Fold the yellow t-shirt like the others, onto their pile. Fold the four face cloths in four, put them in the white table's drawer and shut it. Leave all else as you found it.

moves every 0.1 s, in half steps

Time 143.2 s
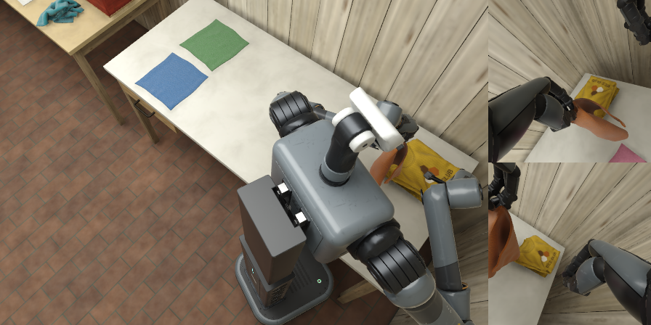C564 R646765354500600500573500568000t515538622i524548624m506550624r487551621e620751253 L617766398500600500408500460000t519457621i525440625m506440625r487447621e528762432

B494500481
R499498497 L499498497 B491500466
B488501453
R497498492 L499496493 B484501443
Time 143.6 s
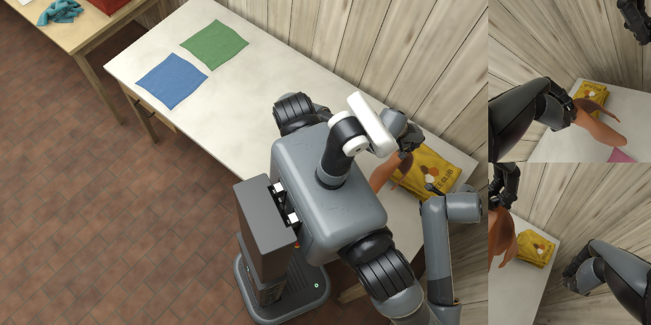C564 R644765340500600500580500560000t515538622i524548624m506550624r487551621e610751244 L620766387500600500405500470000t520457621i525440625m506440625r487447621e534762430

B481501435
B480501430
B480502425
B479502423
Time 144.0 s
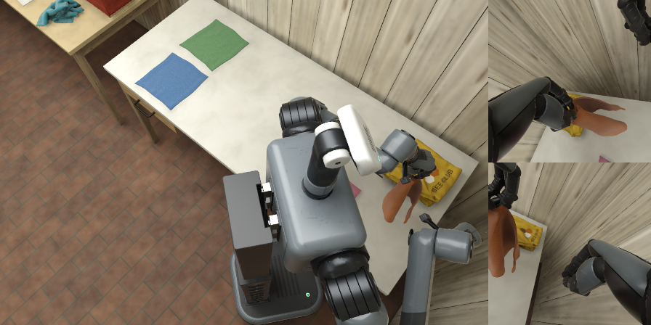C564 R635765312500600500591500541000t515538622i524548624m506550624r487551621e583751227 L623765363500600500400500491000t520456621i525439625m506440625r487447621e547762424

R500498500500502500500 L500500500500502500500 B479502424
B479502429
B481501433
B483501440
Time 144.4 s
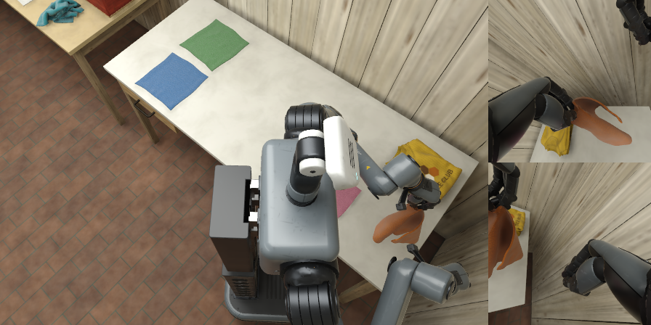C564 R621765287500600500598500520000t515538622i524548624m506550624r487551621e551751215 L620765340500600500401500513000t520456621i525439625m506440625r487447621e560762416

B486501449
B488501459
R502502502 B492501472
R503502504 L503500504 B495500484
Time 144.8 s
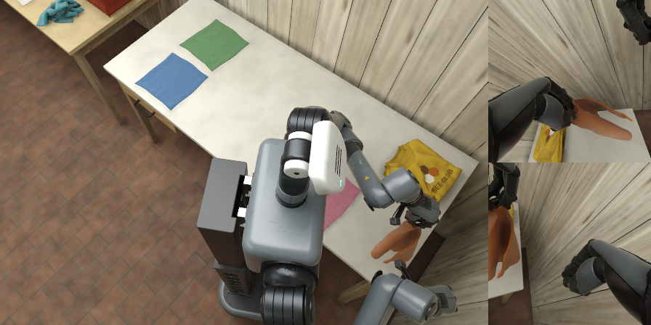C564 R612765276500600500600500509000t515538622i524548624m506550624r487551621e532751211 L616765329500600500403500524000t520456621i525439625m506440625r487447621e566762410

R503500504500498500500 B497500495
R505500503 B490500500
B478500500
Ri500502500 B465500500
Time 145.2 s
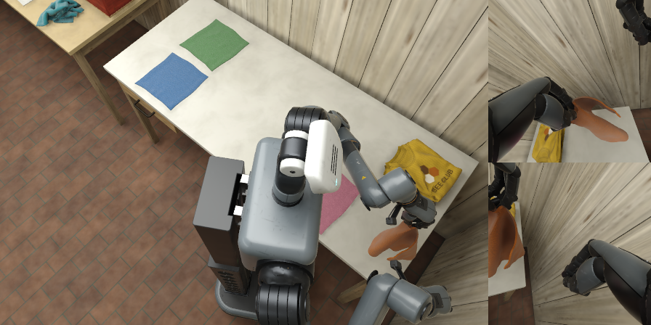C564 R608766277500600500600500509000t515538622i524549624m506550624r487551621e526751212 L613766329499600500403499525000t520456621i525439625m506440625r487447621e562762410

L484494503500498498500 B454500501
B445500501
B439500501
B436500501
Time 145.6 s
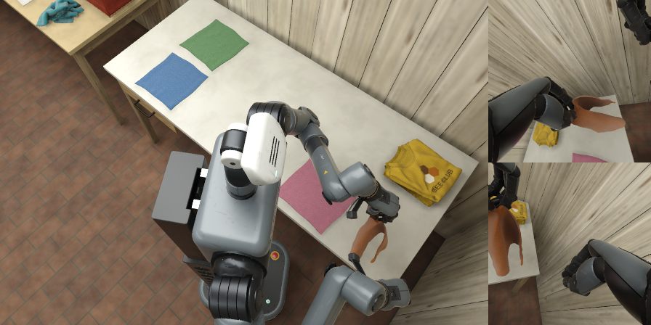C564 R582765281501600500600499509000t515538622i524548624m506550624r487551621e504751216 L587765334500600500403500524000t520456621i525439625m506440625r487447621e540762414

L502500500 B435500501
B438500500
B443500500
B449500500
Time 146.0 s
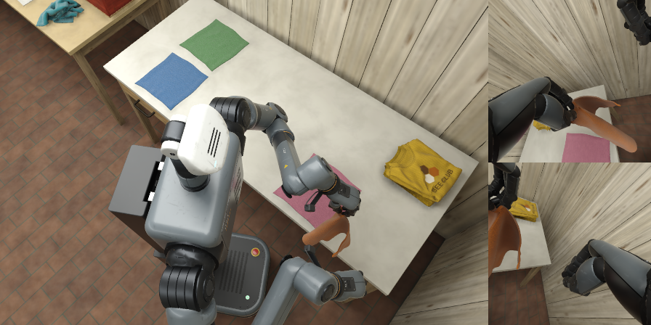C564 R556765286501600500600499510000t515538622i524548624m506550624r487551621e478751221 L561765339500600500403500524000t520456621i525439625m506440625r487447621e514762419

B459500500
B470500500
B483500500
B495500501
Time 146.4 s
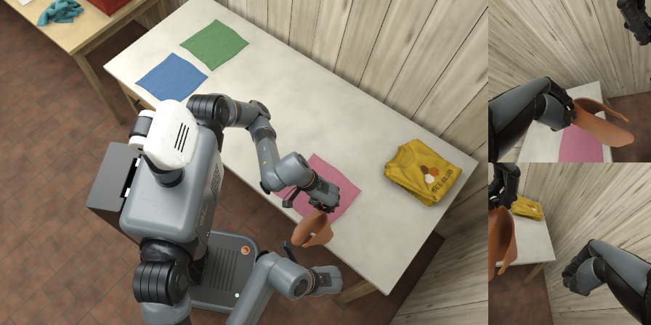C564 R545765288501600500600499510000t515538622i524548624m506550624r487551621e464751223 L549765341500600500403500524000t520456621i525439625m506440625r487447621e500762421

B500500506
B501500515
B500500526
B500500536
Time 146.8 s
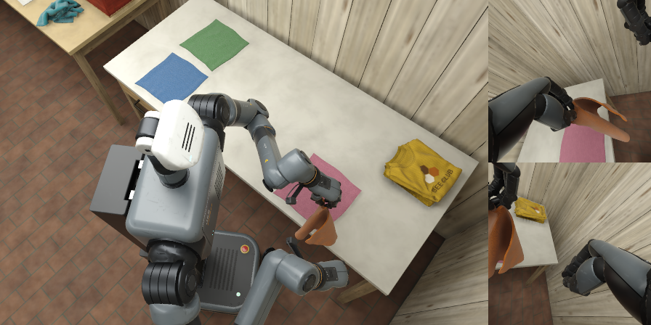C564 R549765293500600500599500515000t515538622i524548624m506550624r487551621e469751224 L550766346500600500402500518000t520456621i525439625m506440625r487447621e497762424

R495496505 L495498505 B500500544
R498498504 B500500552
B500500559
R504502500 B500500566
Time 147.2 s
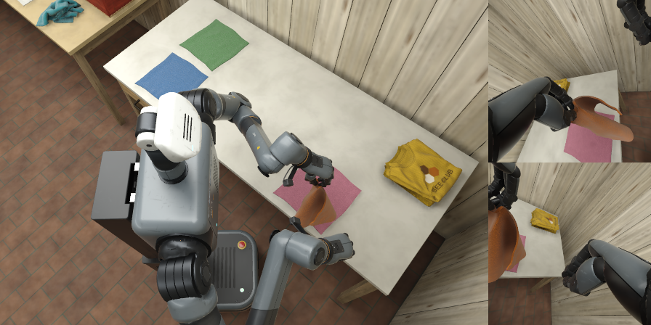C564 R553765309500600500596500528000t515538622i524548624m506550624r487551621e485751230 L547765362500600500400500505000t520456621i525439625m506440625r487447621e483762431

L500500502 B500500571
B500500576
R496498503i500503500 B500500579
B500500582
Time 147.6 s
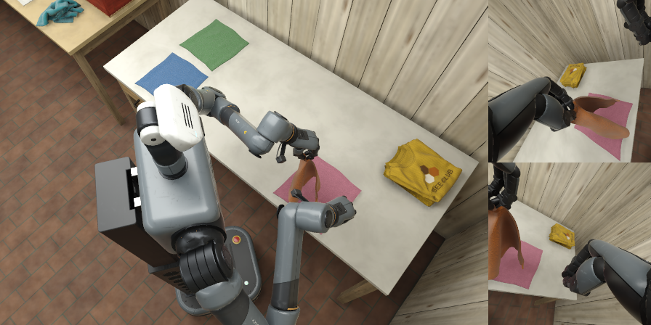C564 R556765338500600500586500552000t515538622i524548624m506550624r487551621e508751243 L538765388500600500402500480000t519456621i525439625m506440625r487447621e460762438

B500500582
B500500582
B500500582
B500500580
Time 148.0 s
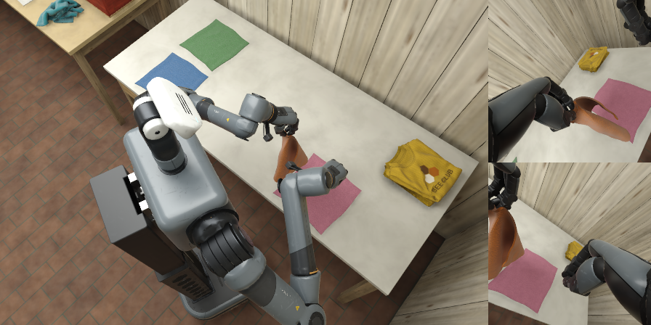C564 R553765366500600500571500571000t515538622i524548624m506550624r487551621e529751262 L523766410500600500410500457000t519456621i525439625m506440625r487447621e435762440

B500500575
B499500570
R501500498 B499500565
B500500558
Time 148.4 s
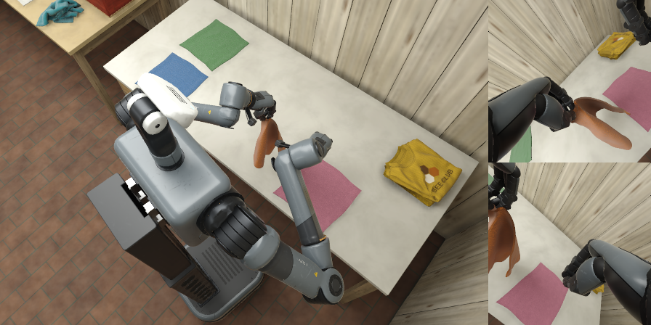C564 R544765388500600500555500584000t515538622i524548624m506550624r487551621e542751282 L505766425500600500421500439000t518456621i525440625m506440625r487447621e413762436

B501500550
R501500499 B500500542
L501500499 B500500533
B500500524
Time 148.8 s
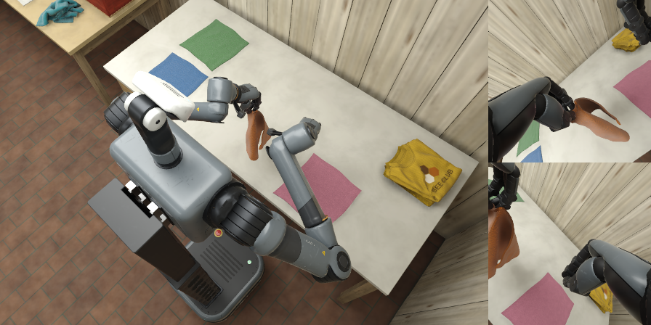C564 R537765400500600500544500590000t515538622i524548624m506550624r487551621e549751296 L495766432500600500428500430000t518456621i525440625m506439625r487447621e400762431

R500500497 B500500514
R502500496 L503498497
hold
hold
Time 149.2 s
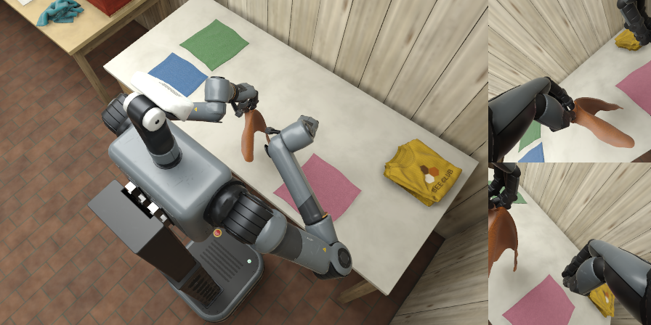C564 R536765401500600500543500590000t515538622i524548624m506550624r487551621e550751298 L493765432500600500430500429000t518456621i525440625m506439625r487447621e398762430

hold
hold
hold
hold
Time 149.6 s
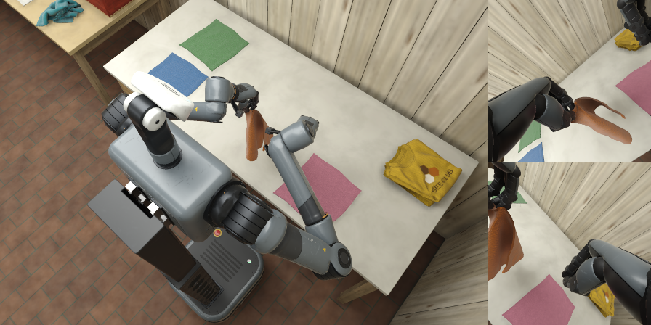C564 R536765401500600500543500590000t515538622i524548624m506550624r487551621e550751298 L494765432500600500430500429000t518456621i525440625m506439625r487447621e399762431

hold
hold
hold
Ri500502500
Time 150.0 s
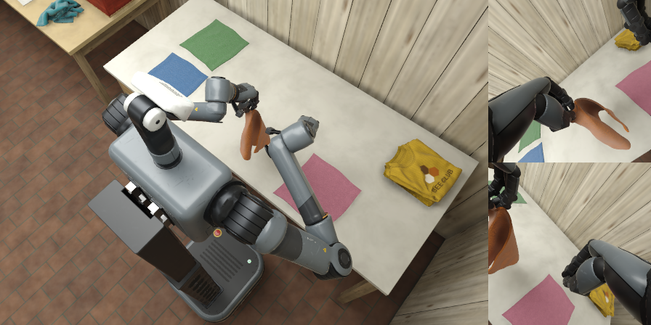C564 R537765401500600500543500590000t515538622i524548624m506550624r487551621e550751298 L494765432500600500430500429000t518456621i525440625m506439625r487447621e399762431

hold
hold
hold
hold
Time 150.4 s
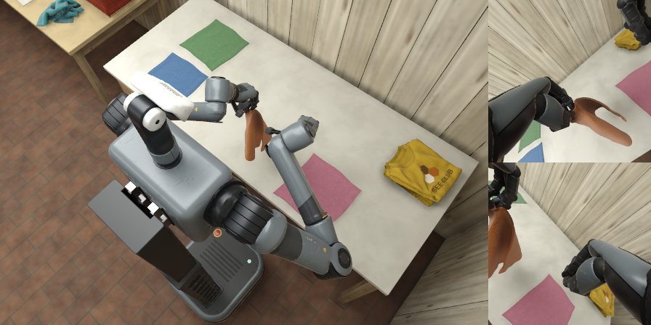C564 R536765401500600500543500590000t515538622i524548624m506550624r487551621e550751298 L494765432500600500430500429000t518456621i525440625m506439625r487447621e399762431

hold
hold
hold
hold
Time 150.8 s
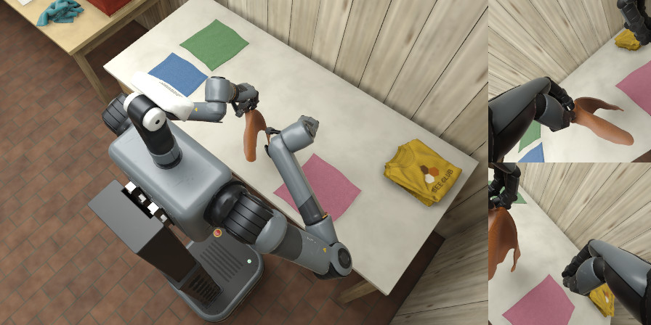C564 R536765401500600500543500590000t515538622i524548624m506550624r487551621e550751298 L494765432500600500430500429000t518456621i525440625m506439625r487447621e399762430

Ri500503500
hold
hold
hold
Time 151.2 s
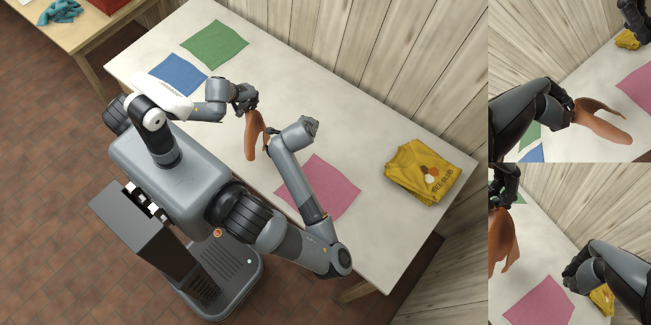C564 R536765401500600500543500590000t515538622i524548624m506550624r487551621e550751298 L494765432500600500430500429000t518456621i525440625m506439625r487447621e399762431

hold
hold
hold
hold
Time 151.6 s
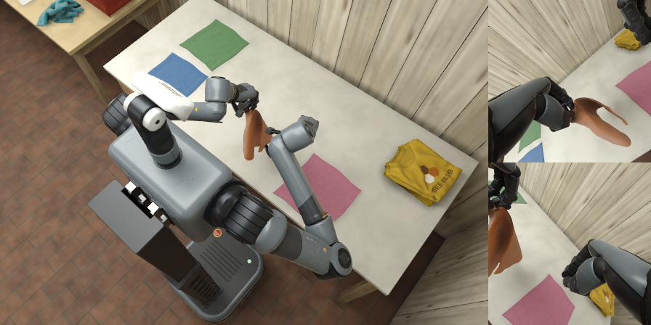C564 R536765401500600500543500590000t515538622i524548624m506550624r487551621e550751298 L494765432500600500430500429000t518456621i525440625m506439625r487447621e399762430

hold
hold
hold
hold
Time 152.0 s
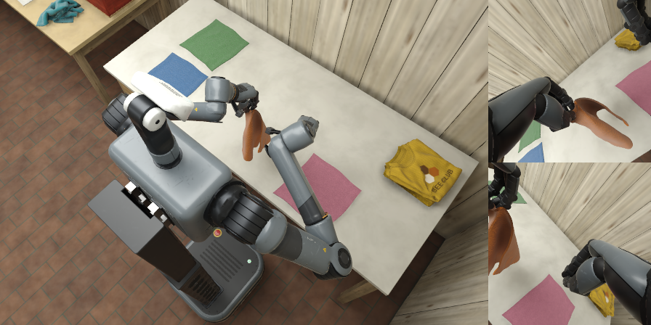C564 R536765401500600500543500590000t515538622i524548624m506550624r487551621e550751298 L494765432500600500430500429000t518456621i525440625m506439625r487447621e399762430

hold
hold
hold
hold
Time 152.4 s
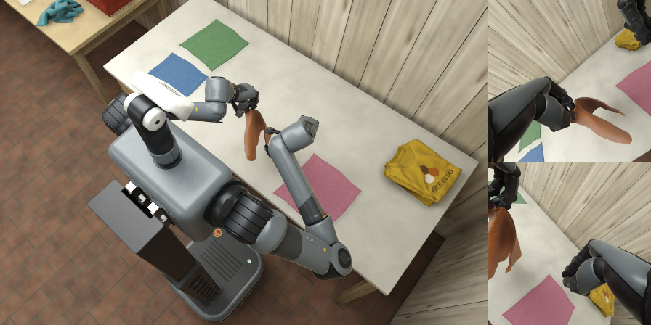C564 R536765401500600500543500590000t515538622i524548624m506550624r487551621e550751298 L494765432500600500430500429000t518456621i525440625m506439625r487447621e399762430

hold
hold
hold
hold
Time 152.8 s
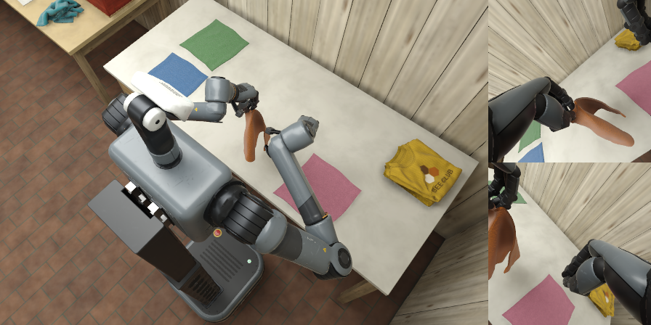C564 R536765401500600500543500590000t515538622i524548624m506550624r487551621e550751298 L494765432500600500430500429000t518456621i525440625m506439625r487447621e399762430

hold
hold
hold
hold
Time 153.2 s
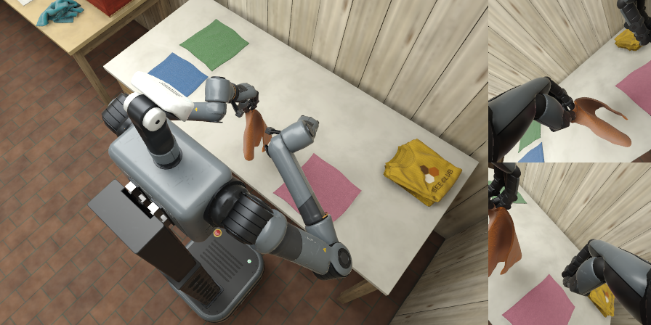C564 R536765401500600500543500590000t515538622i524548624m506550624r487551621e550751298 L494765432500600500430500429000t518456621i525440625m506439625r487447621e399762430

hold
hold
hold
Ri500502500
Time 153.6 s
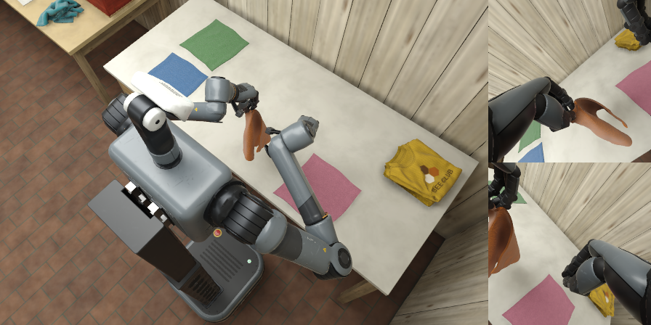C564 R536765401500600500543500590000t515538622i524548624m506550624r487551621e550751298 L494765432500600500430500429000t518456621i525440625m506439625r487447621e399762430

hold
hold
hold
hold
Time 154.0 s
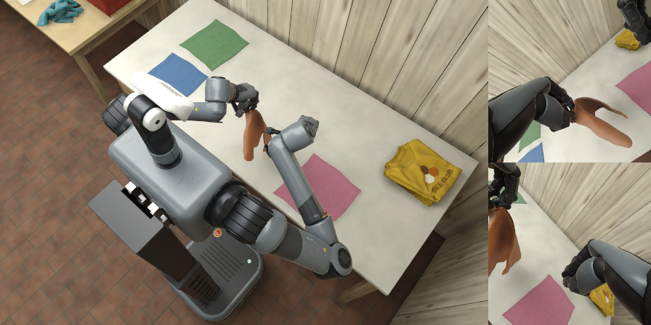C564 R536765401500600500543500590000t515538622i524548624m506550624r487551621e550751298 L494765432500600500430500429000t518456621i525440625m506439625r487447621e399762430

hold
hold
hold
hold
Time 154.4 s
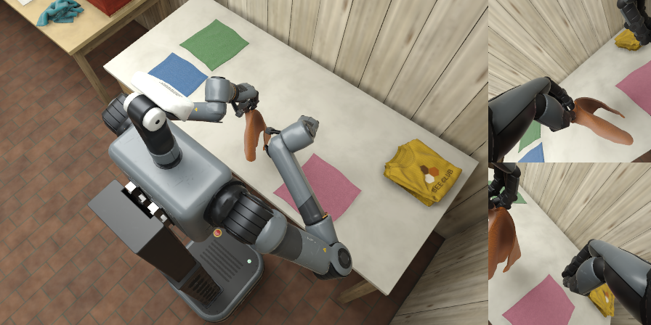C564 R536765401500600500543500590000t515538622i524548624m506550624r487551621e550751298 L494765432500600500430500429000t518456621i525440625m506439625r487447621e399762430

Ri500503500
hold
hold
hold
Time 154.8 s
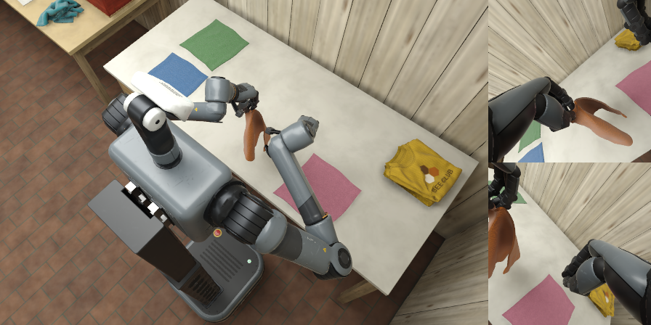C564 R536765401500600500543500590000t515538622i524548624m506550624r487551621e550751298 L494765432500600500430500429000t518456621i525440625m506439625r487447621e399762430

hold
hold
hold
hold
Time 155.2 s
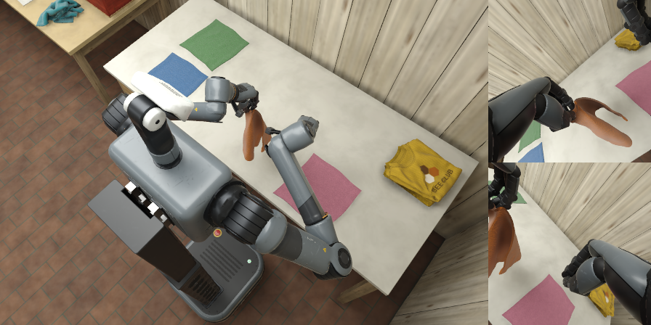C564 R536765401500600500543500590000t515538622i524548624m506550624r487551621e550751298 L494765432500600500430500429000t518456621i525440625m506439625r487447621e399762430

hold
hold
hold
hold
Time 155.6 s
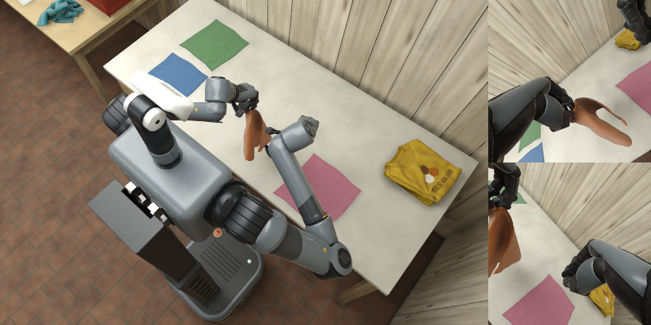C564 R536765401500600500543500590000t515538622i524548624m506550624r487551621e550751298 L494765432500600500430500429000t518456621i525440625m506439625r487447621e399762430

hold
hold
hold
hold
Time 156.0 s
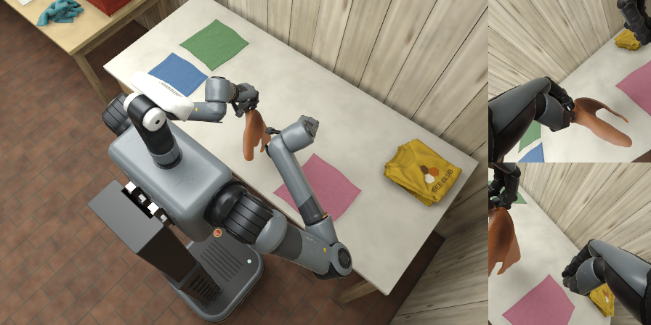C564 R536765401500600500543500590000t515538622i524548624m506550624r487551621e550751298 L494765432500600500430500429000t518456621i525440625m506439625r487447621e399762430

hold
hold
hold
hold
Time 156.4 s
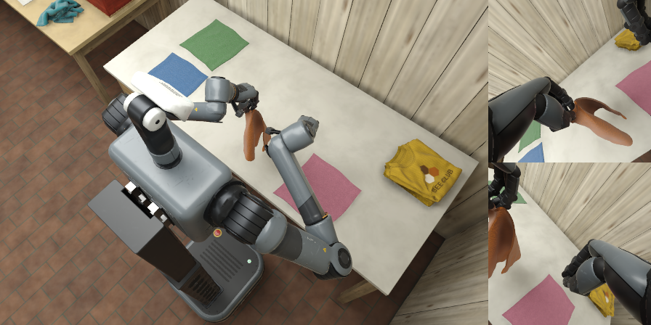C564 R536765401500600500543500590000t515538622i524548624m506550624r487551621e550751298 L494765432500600500430500429000t518456621i525440625m506439625r487447621e399762430

hold
hold
hold
hold
hold
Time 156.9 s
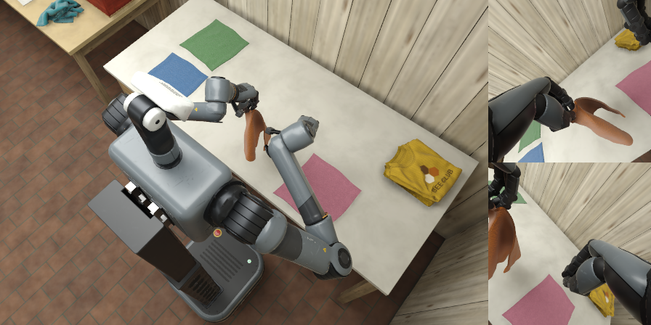C564 R536765401500600500543500590000t515538622i524548624m506550624r487551621e550751298 L494765432500600500430500429000t518456621i525440625m506439625r487447621e399762430

hold
hold
Ri500502500
hold
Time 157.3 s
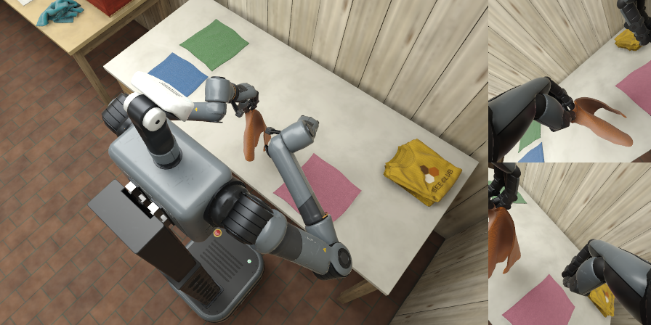C564 R536765401500600500543500590000t515538622i524548624m506550624r487551621e550751298 L494765432500600500430500429000t518456621i525440625m506439625r487447621e399762430

hold
hold
hold
hold
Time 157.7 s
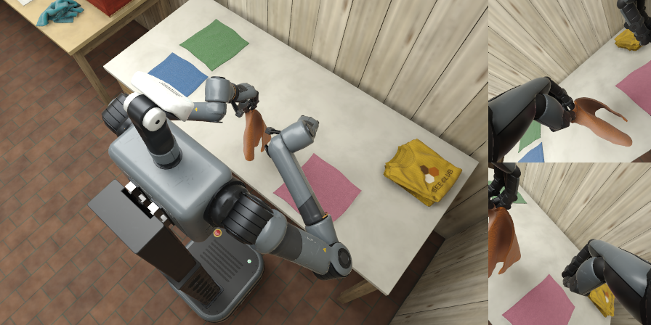C564 R536765401500600500543500590000t515538622i524548624m506550624r487551621e550751298 L494765432500600500430500429000t518456621i525440625m506439625r487447621e399762430

hold
hold
hold
hold
Ri500503500
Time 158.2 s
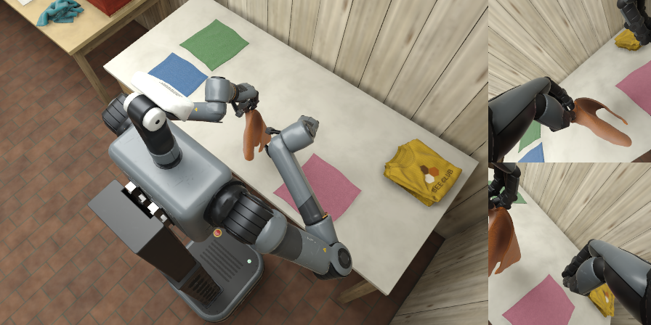C564 R536765401500600500543500590000t515538622i524548624m506550624r487551621e550751298 L494765432500600500430500429000t518456621i525440625m506439625r487447621e399762430

R500502500501502502500i500504501m500501500r500501500 L500500503
R503504503505504503500t500501500i501506501m500503500r500502500 L502500509500498500500
R505508503507506505500t500497500i501510501m500506500r500505500 L505500515500496500500
R505510503508508506500i501509501m500506500r499506500 L506500516500494500500
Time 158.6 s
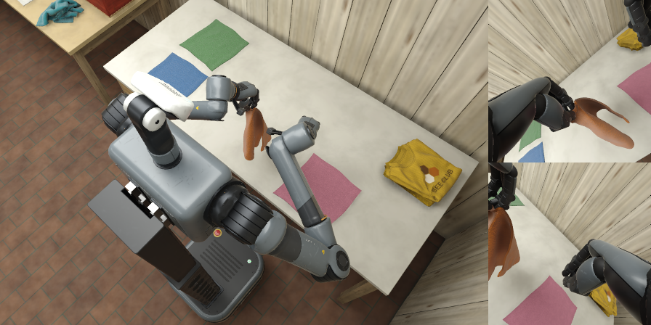C564 R537766402498600504546498589000t515537622i524553625m506554624r487554621e548752296 L494765434500600500431500428000t518456621i525440625m506439625r487447621e399762431

R504510505508508506500t501496501i501511501m500506501r499506500 L507500518500494500500
R502510506509508508500i500505500 L506500519500494500500
R504512507511510506500t501497501i500504500m500504501r500503500 L506500522500494500500
R504514507511510506500i500501499m500503500r500502500 L506500522500494500500
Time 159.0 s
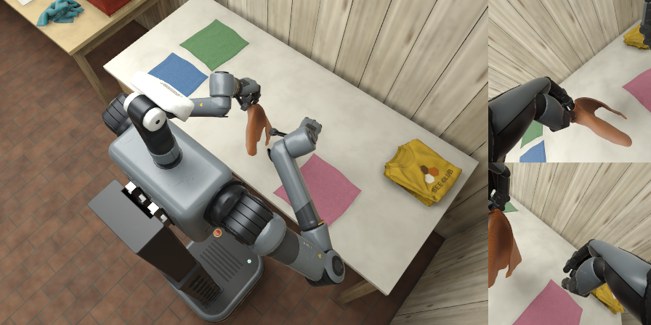C564 R538769404493599512552494585011t516533623i525561625m506559625r486560621e545754294 L496766439500600500434500425000t518456621i525440625m506439625r487447621e401762431

R502514509512510508500t500497500i500502499m500504499r500503500 L506500522500492500500
R502514511514510509500t500498500 L507500523502492499500
R501516510514512509500t500497500i500503500m500504500r500504500 L508500525502492499500
R501516510514512509500 L508500525500492500500
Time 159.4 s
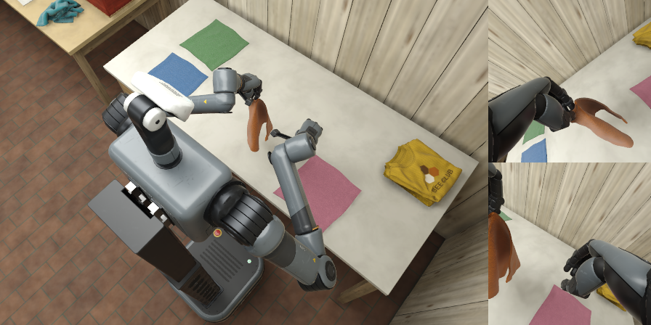C564 R538772406487597522560490580017t516530623i525563625m506563624r486563621e540758291 L497766444500600500439500421000t517456621i525440625m506439625r487447621e402761432

R501516513514512509500t500496500i500504500m500504500r500504500 L505500524500492500500
R499518514515514511500 L505500524500492500500
R496518514515514511500t500496500i500504500m500504500r500504500 L507500526500492500500
R496518514515514511500 L505500527500492500500
